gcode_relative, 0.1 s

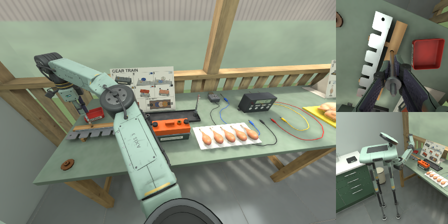R 535 595 938, 0 0 -100, 71 70 0, 10. Base. Head 18 40. Camera 237 26 1319, 73 23 -64, 30 -95 0

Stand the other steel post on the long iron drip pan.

G91 G1 X3.6 Y-5.8 Z16.1 A0.0 B0.1 C-0.5 S0.0
